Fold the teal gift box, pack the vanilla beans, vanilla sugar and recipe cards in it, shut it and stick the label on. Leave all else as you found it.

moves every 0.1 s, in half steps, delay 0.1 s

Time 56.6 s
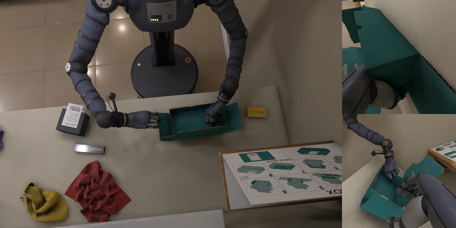C576 R483780315539592504591461509052t515513624i521580625m504581625r487581621l472583609e400765370 L562812315524557421597487520000t514462624i524449626m507449624r490457556l478458551e594792430

hold
R506502497
R507504495
hold
hold
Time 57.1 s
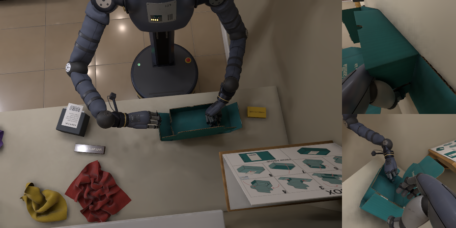C576 R484780315539592504592461509052t515513624i521580625m504581625r487581621l472583609e400765370 L562812315524557421597487520000t514462624i524449626m507449624r490457556l478458551e594792430

hold
R477532495502500491500
R456566492503500481500 L506518497499500499500
R459582492502500477500
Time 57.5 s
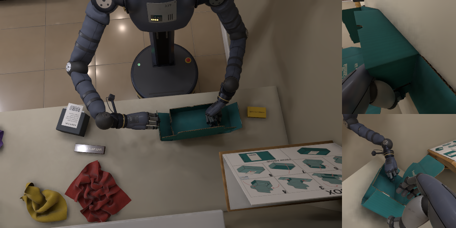C576 R479787315545589505589455509052t515513624i521580625m504581625r487581621l472583609e399769373 L563812315524557421597487520000t514462624i524449626m507449624r490457556l478458551e594792430

R481576491500500476500
R524560495503500473500
R559542497503500470500
R579530499504500469500
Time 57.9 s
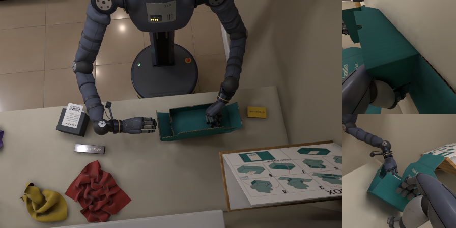C576 R483799314562578506578437508052t515513624i521580625m504581625r487581621l472583609e406778377 L562812315524557421597487520000t514462624i524449626m507449624r490457556l478458551e594792431

R584522501504500471500e561530499
R582508502501500490500e545512492
R579494502499500510500e529496483
R577486502498500526500
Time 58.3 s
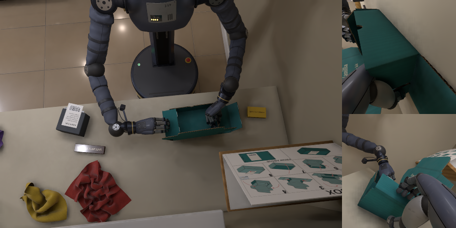C576 R500800315569572507572431507052t515513624i521581625m504581625r487581621l472583609e416781376 L562812315524557421597487520000t514462624i524449626m507449624r490457556l478458551e594792431

R572492501496500534500t500501500r500499500l500499500
R556502495495496538500t500506500i500497500m500499500r500495500l500494500
R536514490495494538500t500509499i500496500m500498500
R519518491490496534500r500496500
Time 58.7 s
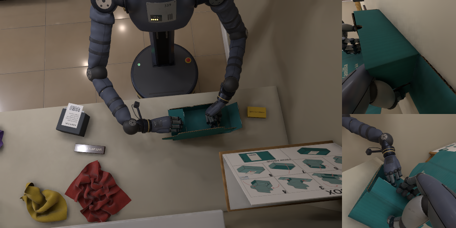C576 R511801314547588506587452512049t515516624i521579625m504580625r487577621l472578609e421775367 L563812315524557421597487520000t514462624i524449626m507449624r490457556l478458551e594792431

R510518495484500532500i500496500m500497500r500497500l500498500
R507518498479502532500 L504520498
R506518497474502531500t499505500i500497500m500498500r500498500l500498500
R503516497473504527500t499505500i500497500m500498500r500498500l500498500
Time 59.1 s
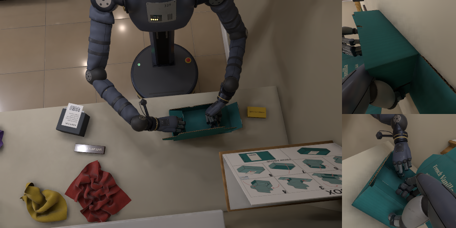C576 R511804314525596492596476516042t515520624i521575625m504578625r488574621l472576609e420770364 L563812315524557421597487521000t514462624i524449626m507449624r490457556l478458551e594792431

R501514496470506524500i500497500m500498500r500498500l500498500
R500514494467506521500t500504500i500496500m500498500r500497500l500498500
R498514493465506517500i500496500m500498500r500497500l500497500
R497516492465506511500t500504500m500498500
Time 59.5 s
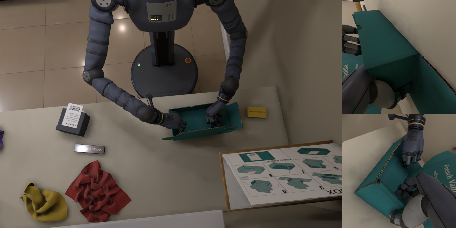C576 R510806312510594468599495515036t515523624i521573625m504575625r488571621l473573609e417769364 L563812315524557421597487521000t514462624i524449626m507449624r490457556l478458551e594792431

R497518492464504507500t500505500m500497500r500498500l500497500
R495518493462504503500i499497500r500498500
R494516492460502499500t500504500i499496500m500497500r500497500l500497500
R494516495462502497500t500503499i500495499m500497500r500497500l500497500
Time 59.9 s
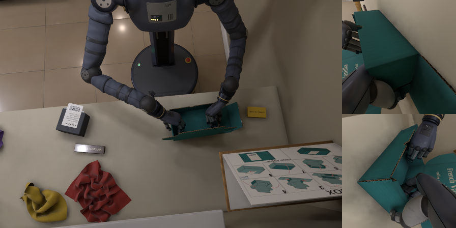C576 R510809310507582443599501513029t515528624i521573626m504572625r488568621l473570609e413773369 L563812315524557421597487521000t514462624i524449626m507449624r490457556l478458551e594792431

R495512493476502500500t500503499i500494499r500497500l500497500 L503520497
hold
Rt500502500m500499500
R501502496500500500500t500504499i500493499m500498500l500499500 L501502496500500500500
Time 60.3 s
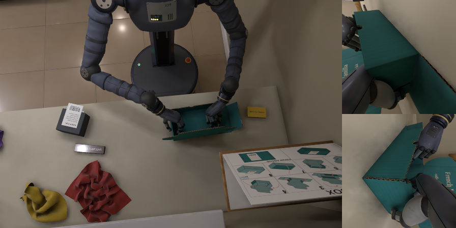C576 R509809310507575434599501512025t516530623i521572625m504570625r488565621l473568609e412775372 L563812315524557421597487521000t514462624i524449626m507449624r490457556l478458551e594792430

Rt500505499i500492499
Rt501507498i500492499m500498499r500499500l500499500 L501504496
Rt501509498i500492499m500498500l500499500
Rt501510497i499491498m500498499r500498500
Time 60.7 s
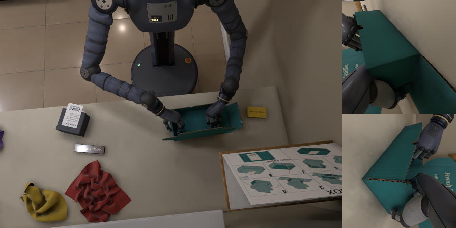C576 R510809309507575434599501512023t515531623i521571625m504567624r488565621l473567609e412775372 L563812315524557422597487521000t514462624i524449626m507449624r490457556l478458551e594792430

Rt501511497i499490498m500497500l500499500
R497504500499500501500t501512497i499489498m500497499l500499500 L501506501
R490508499493502502500t502513496 L503516503
R486510498487502502500t502514496i500488497m500496499r500499500l500499500 L504522504498502496500
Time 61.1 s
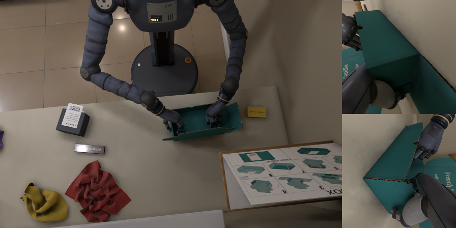C576 R509810309507574433599502512020t514534623i521570626m504567625r488563621l473566609e412776372 L563812315524557421597488521000t514462624i524449626m507449624r490457556l478458551e594792431

Rt503513496i500486497m500495499l500498500
R493506496t503512496i500484496m500493498r500497499
Rt504512496i499483496m500492497r500496499
Rt504513495m500492497l500499500
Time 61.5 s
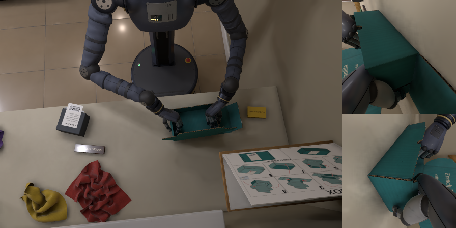C576 R508810310507571430599502512015t514537622i521568626m504566625r487563621l473564609e411777374 L563812315524557421597486520000t514462624i524449626m507449624r490457556l478458551e594792430

Rt505514495i499483495
R496504496t505515494m501492497r501496499
Rt505516494i499483495
Rt505517493i499482494m500491497l500499500
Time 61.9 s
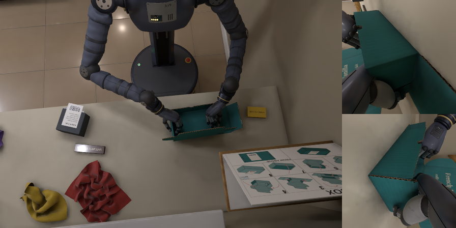C576 R508810309506571430599503512013t514538622i521567625m504565625r488562621l473563609e411777374 L563812315524557421597486520000t514462624i524449626m507449624r490457556l478458551e594792430

Rt506518493m500491497r500496499
Rt506519492i499481494r500495498
hold
Rt507521491i499480494m500490496
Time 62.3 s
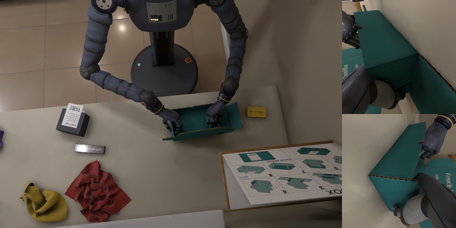C576 R508810309506571430599503512012t514538622i521567625m504565625r488562621l473562609e411777374 L563812315524557421597486520000t514462624i524449626m507449624r490457556l478458551e594792430

Rt507522490i499480493l500499500
Rt507523490i499479493m500489496
Rt507524489
hold
